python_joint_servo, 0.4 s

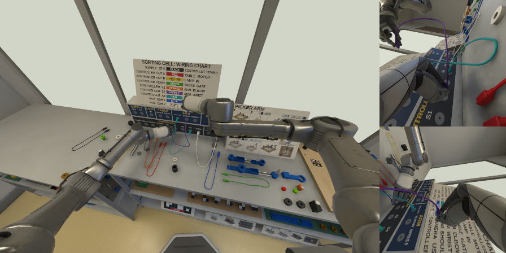R joints 61 49 -71 119 7 -43 24, 675 -19 1113, 77 4 -64, 19 94 29, 0, tips 17 39 135, 17 61 136, 7 49 68, -11 46 60. L joints 34 29 -29 74 115 -41 -118, 738 87 868, 66 -48 -57, 19 85 -49, 0, tips 16 -38 133, 18 -58 135, 7 -48 68, -11 -47 60. Torso joints 797. Base. Camera 139 -3 1499, 72 -3 -70, -3 -100 0
right.servo_j([1.063, 0.860, -1.245, 2.076, 0.126, -0.758, 0.427])
right.gripper.move(0.000)
right.move_thumb(0.017, 0.039, 0.135)
right.move_index(0.017, 0.061, 0.136)
right.move_middle(0.007, 0.049, 0.068)
right.move_ring(-0.011, 0.046, 0.060)
left.servo_j([0.586, 0.511, -0.512, 1.291, 2.005, -0.710, -2.062])
left.gripper.move(0.000)
left.move_thumb(0.016, -0.038, 0.133)
left.move_index(0.018, -0.058, 0.135)
left.move_middle(0.007, -0.048, 0.068)
left.move_ring(-0.011, -0.047, 0.060)
torso.move(0.797)
base.move(0.000, 0.000, 0.000)

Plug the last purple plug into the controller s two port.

right.move_thumb(0.020, 0.056, 0.130)
right.move_index(0.020, 0.045, 0.130)
left.servo_j([0.594, 0.503, -0.506, 1.269, 2.007, -0.721, -2.073])
left.move_thumb(0.020, -0.069, 0.119)
left.move_index(0.024, -0.027, 0.118)
